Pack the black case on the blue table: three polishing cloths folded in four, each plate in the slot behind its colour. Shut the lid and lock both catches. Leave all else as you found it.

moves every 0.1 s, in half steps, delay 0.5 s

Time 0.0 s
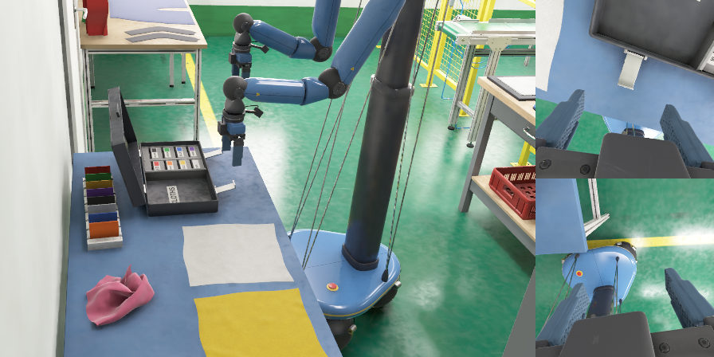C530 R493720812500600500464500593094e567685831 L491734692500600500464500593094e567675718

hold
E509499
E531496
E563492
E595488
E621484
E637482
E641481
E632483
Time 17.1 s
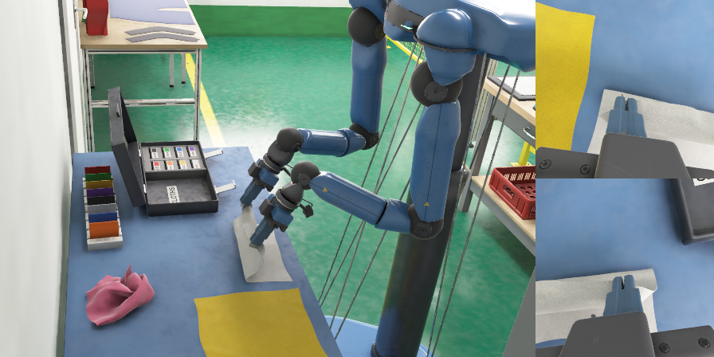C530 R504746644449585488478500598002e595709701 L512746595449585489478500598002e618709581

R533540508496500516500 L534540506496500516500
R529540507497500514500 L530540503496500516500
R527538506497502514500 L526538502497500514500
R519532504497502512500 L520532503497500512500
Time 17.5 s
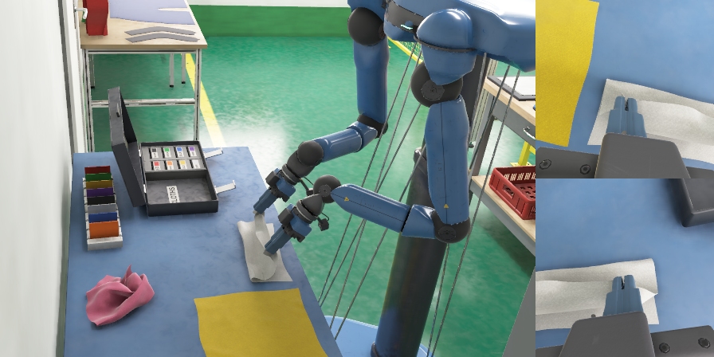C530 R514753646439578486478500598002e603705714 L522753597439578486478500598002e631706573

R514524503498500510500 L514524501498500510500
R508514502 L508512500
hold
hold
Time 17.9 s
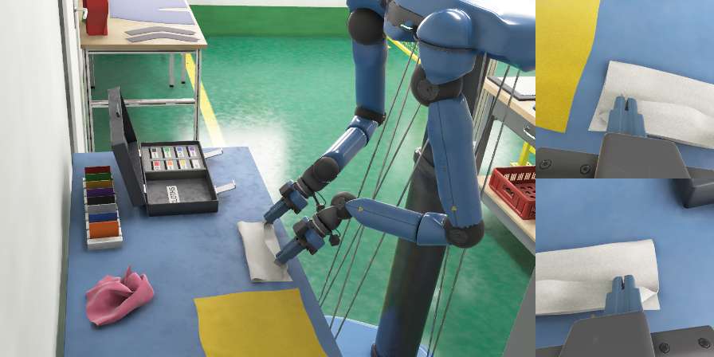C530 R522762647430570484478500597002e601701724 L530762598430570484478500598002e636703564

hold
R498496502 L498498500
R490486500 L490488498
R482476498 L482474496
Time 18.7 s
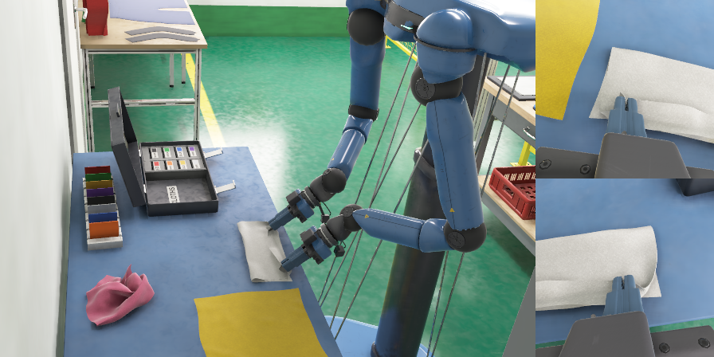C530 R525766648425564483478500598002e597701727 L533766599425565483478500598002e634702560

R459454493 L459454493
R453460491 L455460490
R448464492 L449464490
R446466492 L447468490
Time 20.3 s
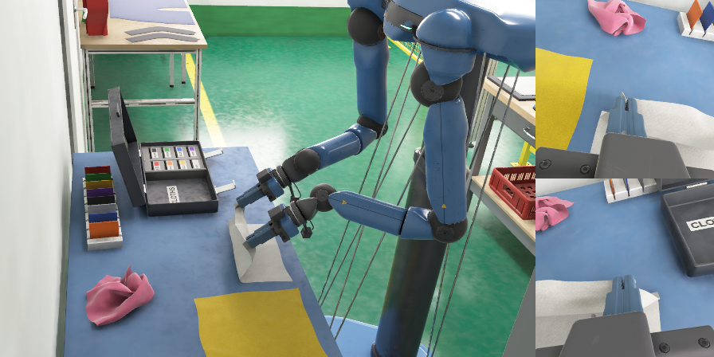C530 R500746643418554482478500598002e602705711 L508746594418554482478500598002e629707575

R532534505496500519500 L532534503496500519500
R521524505497500514500 L522524503496500516500
R512512503498500508500 L512512503
hold
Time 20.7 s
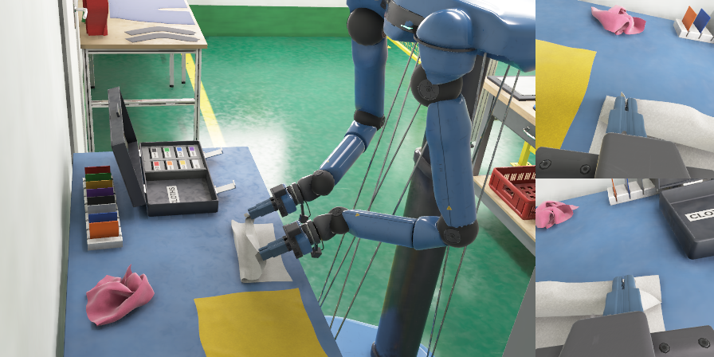C530 R509756644410539480478500598002e601703719 L517756595410539480478500598002e633704568

hold
hold
R507506506498502510500 L509504498498500510500
R512510509496502518500 L515510495496500519500
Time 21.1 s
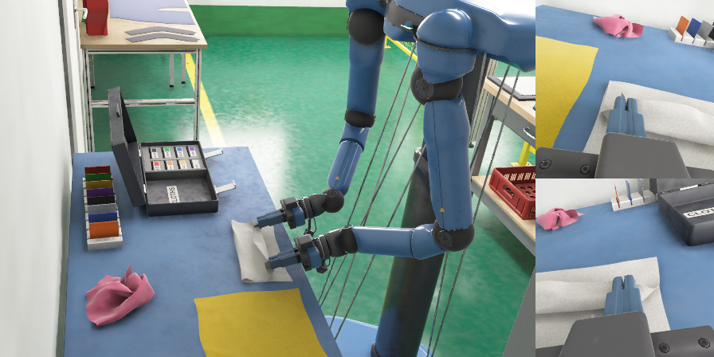C530 R515763645406526478478500597002e593704721 L523763596406526479478500598002e629705563

R509506504497500514500 L517510496495500523500
R502500500 L516508500495500521500
L512506501497500512500
hold
hold
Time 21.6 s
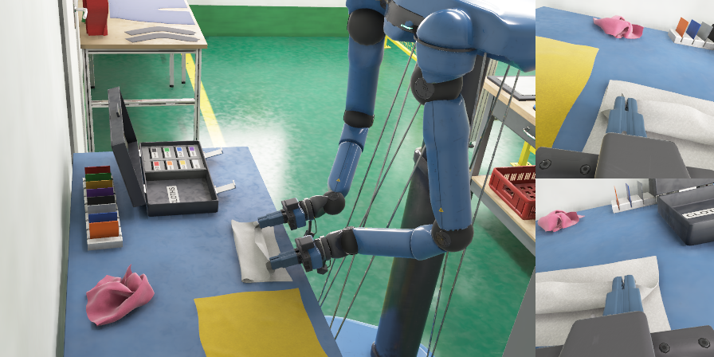C530 R516763646405523479478500598002e592704721 L524763596405524479478500598002e628705563

hold
hold
hold
L500500498
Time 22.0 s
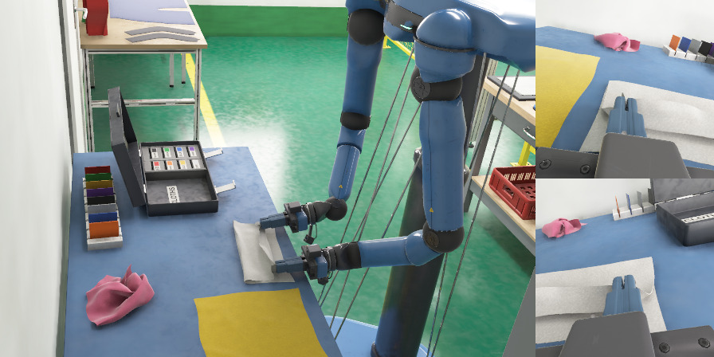C530 R517764646404517478478500598002e590705720 L527765596403509479479500598002e623706563

hold
L500498498
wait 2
R500500500502500500538 L500500500500500500538
hold
R500500500500500500500
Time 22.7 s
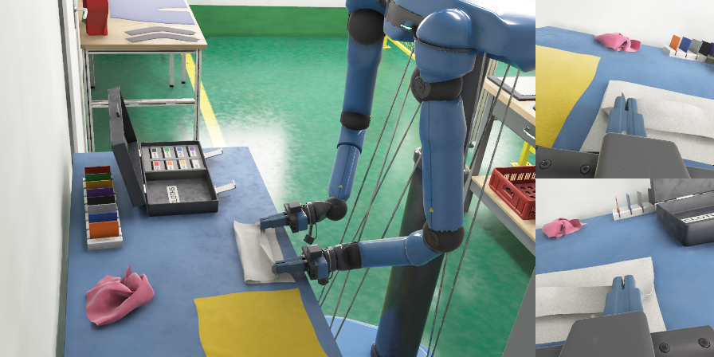C530 R517764646404517478478500598002e590705720 L527765596403509479478500598002e623706563

hold
hold
hold
hold
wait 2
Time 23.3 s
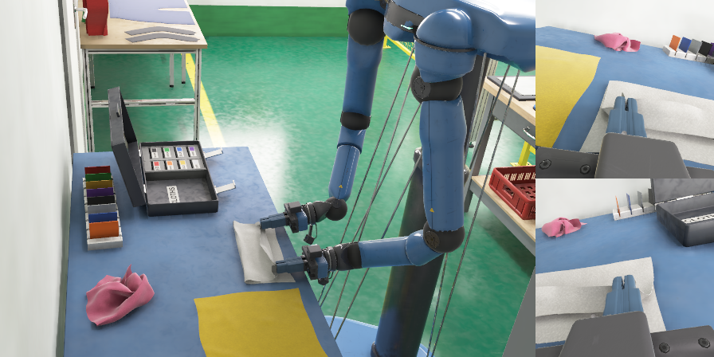C530 R517764646404517478478500598006e590705720 L527765596403509479479500598008e623706563

hold
R500500502 L500500498
R502498511501500496500 L504498491501498496500
R502496519502500490500 L510496484502498492500
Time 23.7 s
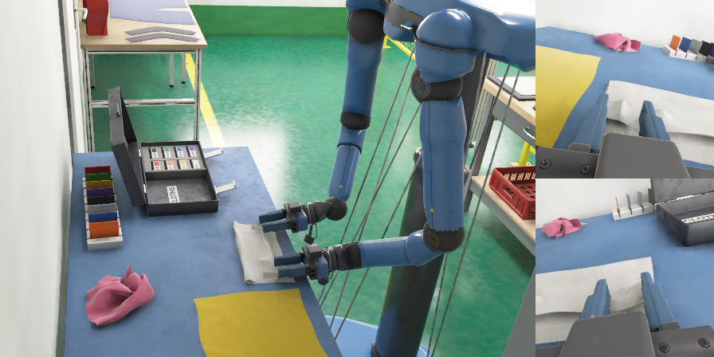C530 R517764646404517478478500598040e590705720 L527765596403509479478500598040e623706563

R504494528504500484500 L515494479503500488500
R505490532504500481500 L518492473504500482500
R505486530505500479500 L520486474505500479500
R506484528505500477500 L519482478505500479500
R506482526505500477500 L517482479505500479500
R507482524505500479500 L518482477505500477500
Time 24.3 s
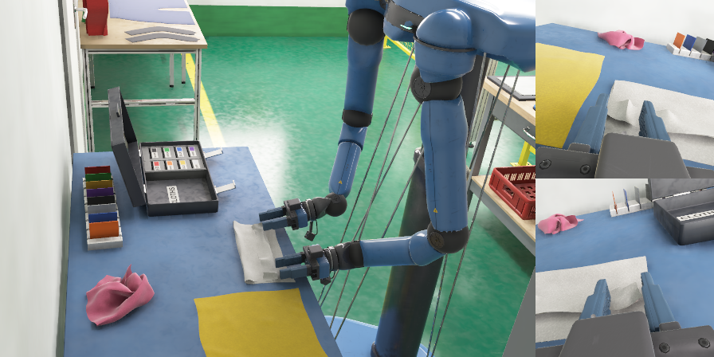C530 R517764650405524479478500598040e593703724 L529764592404515478478500597040e627704560

R505480524505500479500 L515478481505500477500
R503474521505500477500 L512474484505500479500
R502470519505500479500 L509472486505500479500
R500468516507500479500 L507468485505500479500
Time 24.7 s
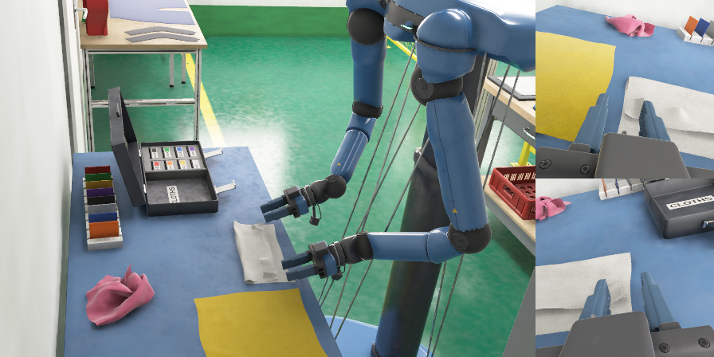C530 R518761656410539480478500598040e600699730 L533761588407530478477500597040e636700556

R501468515507500479500 L505468487505500479500
R501468513504500481500 L505470487505500479500
R500474510504500482500 L506476491504500482500
R500482508503500486500 L505482495503502488500
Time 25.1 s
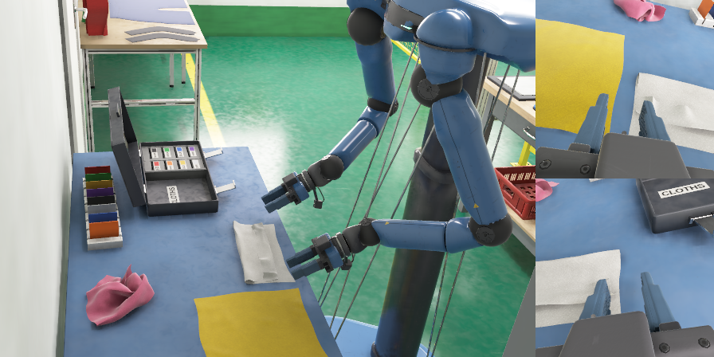C530 R519755661418555482478500598040e612695730 L536756583414547480477500597040e648695558

R499490504 L501490496502502492500
hold
R500500500
hold
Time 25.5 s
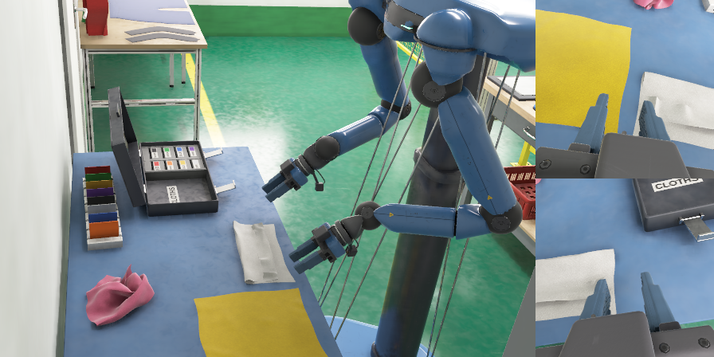C530 R520748664428567484478500598040e622693724 L538749580422560482477500597040e656693568

R500500500500498498493 L500500502500500500493
R497502497503492497500 L495502503497506497500
R491504494507486495500 L489504504494514492500
R488508489512480494500 L483506504492522488500
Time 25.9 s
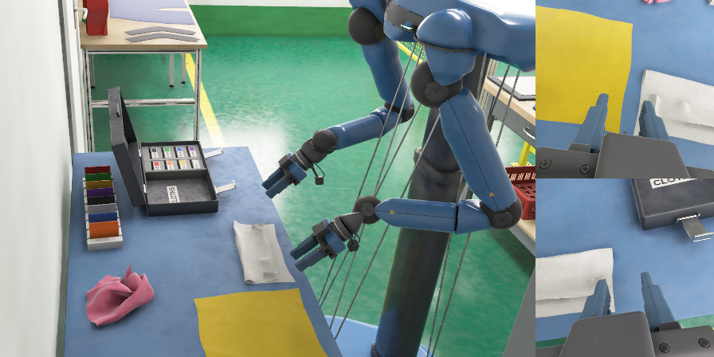C530 R519746665431571485478500598040e624694721 L538748580425564483478500598040e658693572

R486510489512474491495 L480508508491528486495
R484510488513472489500 L477508509489530485500
R483508486514472491500 L477510509489530483500
R485508486514472491500 L477510509489530483500
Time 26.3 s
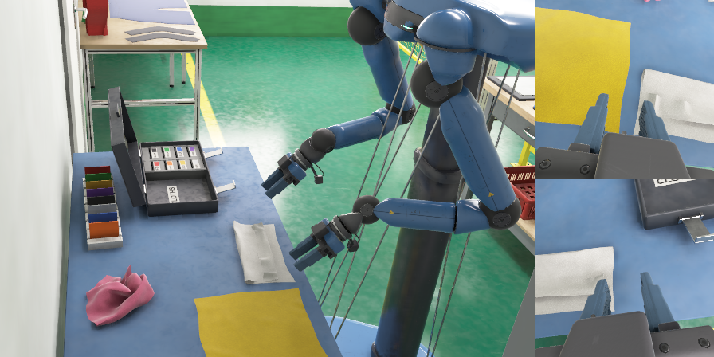C530 R519747665433572483474498597033e624694719 L537748580426565484481502598036e657693573

R484510488514472491500 L477508509489532483500
R484510488514472491500 L480508508489530483500
R486510489513472489500 L480508508489530483500
R486510489513472489500 L480510508489530483500
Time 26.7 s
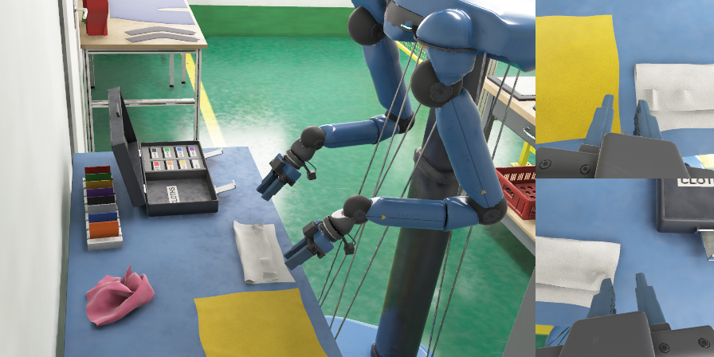C530 R516749662441578479456491589028e623698710 L533750582431572494502510599028e653697582

R486508489514472491500 L478508505489530485500
R486508489514472491500 L478508505489530485500
R486508491514472491500 L480508506489528483500
R484510490514472491500 L480508506489528483500
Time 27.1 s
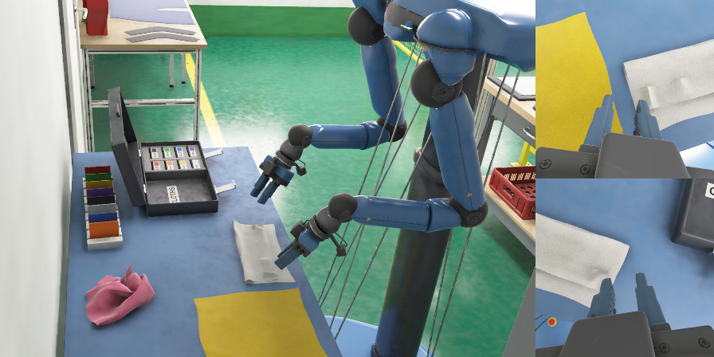C530 R512751659452584476437486576028e616703704 L528752584441580503527517595028e644702586

R484510490515472489500 L480508506489530483500
R486508491515472489500 L480508506489530483500
R486508491514474491500 L478508505489530483500
R486508491514474491500 L481508504489528483500
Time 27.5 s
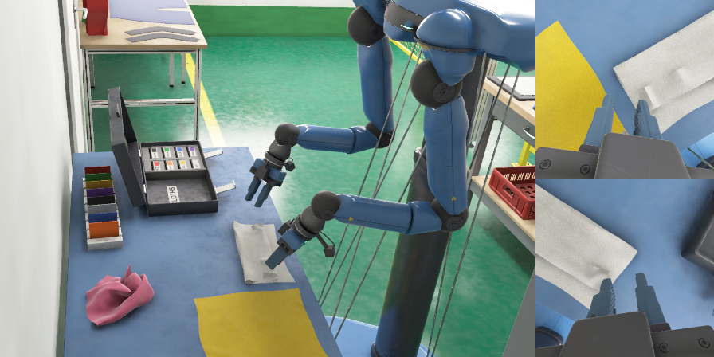C530 R509753657464590476421484559028e606706699 L523754585452587508550520584028e632706586

R486508491512472491500 L481508504489528485500
R486508491512472491500 L481506504491530486500
R486508491515472489500 L481506504491530484500
R485508493515472489500 L481508504489528483500
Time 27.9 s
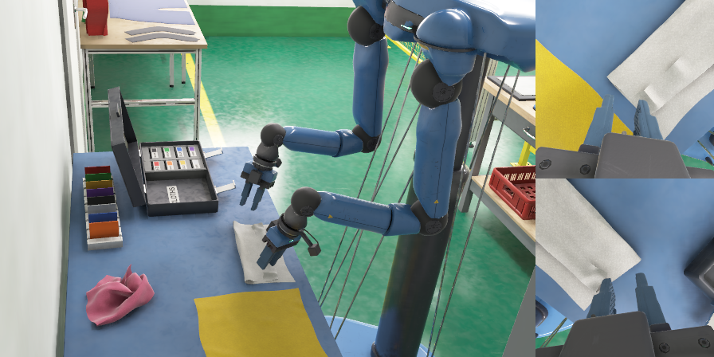C530 R506755654476595480409485538028e595709695 L518756587466593510571518569028e620709585

R483508492514472491500 L479508503489528485500
R483506492514472491500 L479506503489530485500
R485506493514474491500 L481504502489530483500
R489506493512478492500 L485504501491524486500
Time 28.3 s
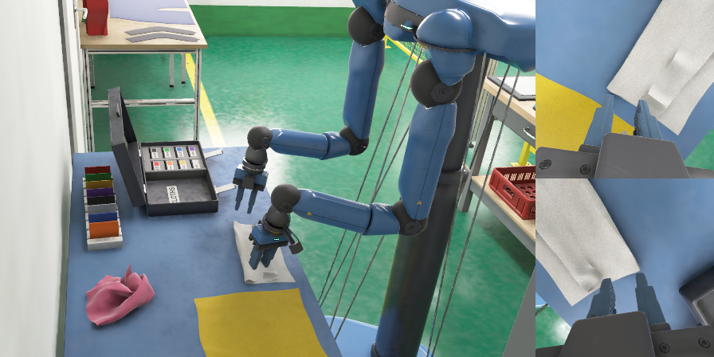C530 R502758652487598486402489516028e585710691 L514758587480598509586513549028e607710584

R491506496507484495500 L489506502494516490500
R496516499503492497500 L494516501497508497500
R500528500 L498526500
R500530500 L502532500500500500500
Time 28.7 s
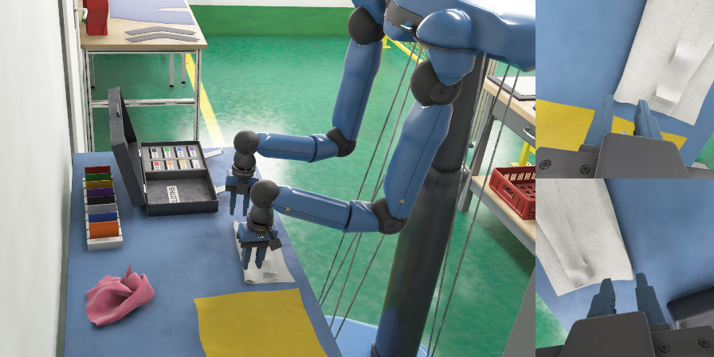C530 R499759651496600496400496494028e574710686 L509759588493600504596505527028e594710585

R500528500 L502530500
R500526500 L500526500
R500524500 L500522500
R500518500 L500518500
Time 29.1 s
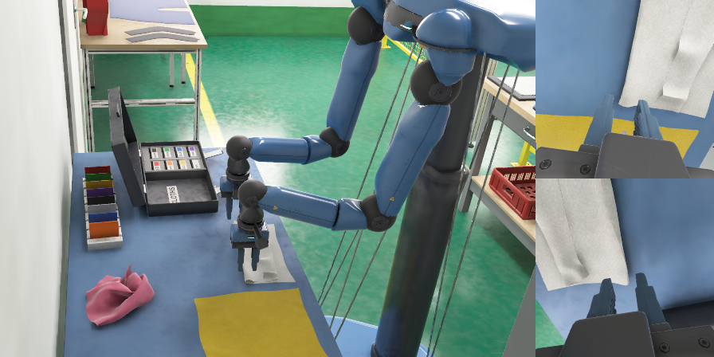C530 R497763650501600500401501484028e569709684 L507762588499600500599501517028e587709585

R500512500 L500514500
R500506500
hold
hold
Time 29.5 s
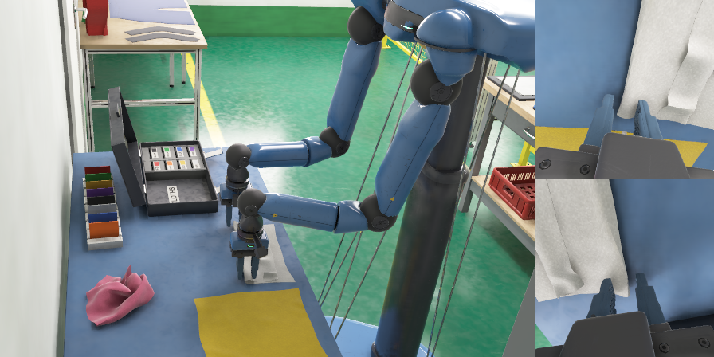C530 R497769650500600500401500484028e569709684 L507769588500600500599500517028e587709585

R504502501500500500497 L504502501500500500497
R506502501 L506502501
R508502502 L508502502
R508502500500500500497 L508502502500500500497
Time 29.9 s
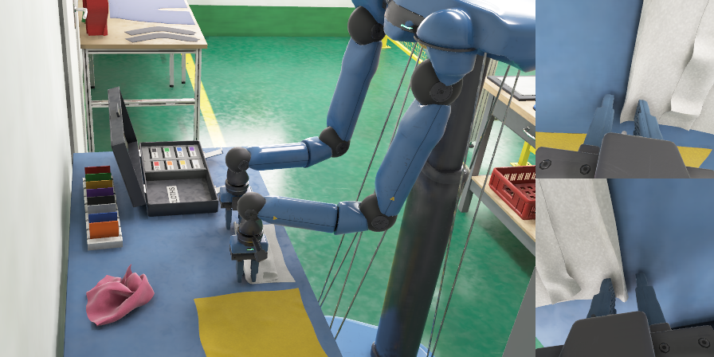C530 R497771650500600500401500484028e569709684 L507771588500600500599500517028e587709585

R508502500 L508502502
R508502502500500500497 L506502501500500500497
R510502502 L508502500
R508502502500500500497 L508502500500500500497
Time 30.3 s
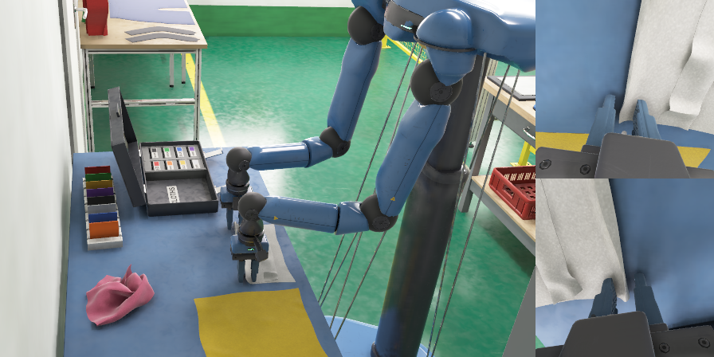C530 R498771650500600500401500484025e569709684 L508771588500600500599500517025e588709585

hold
R502502500500500500497 L502502500500500500497
hold
R502502500500500500497 L500502500500500500497
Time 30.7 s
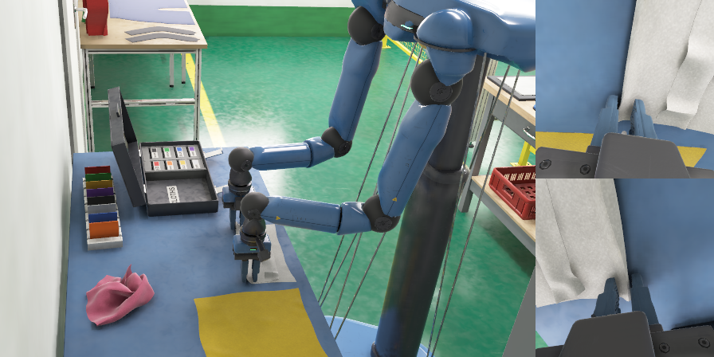C530 R499771650500600500401500484018e571710684 L509771589500600500599500517018e589709585

hold
R500502502500500500497 L500502500500500500497
hold
R500502500500500500497 L500502500500500500497
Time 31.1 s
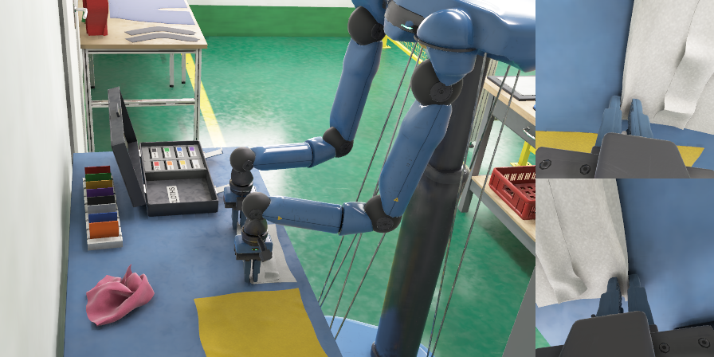C530 R500771650500600500401500484012e572710685 L510771589500600500599500517012e590709585

hold
hold
R502502500500500500504
hold
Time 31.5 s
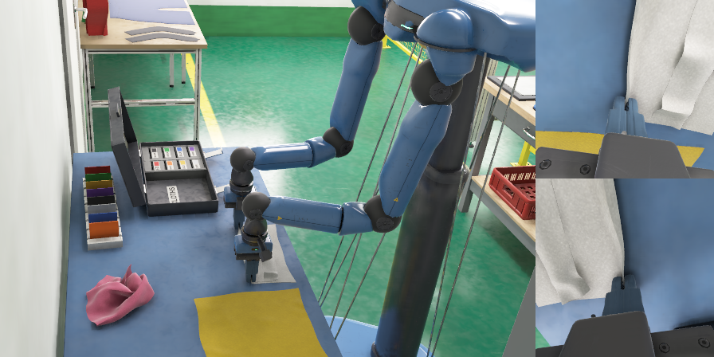C530 R500771650500600500401500484003e572710685 L510771589500600500599500517003e590709585

L502502500500500500504
R500500502 L502500500
R500494502 L502496500500500502500
R504486501501500504500 L504486501499500504500
R506476501501500506500 L506474501499500506500
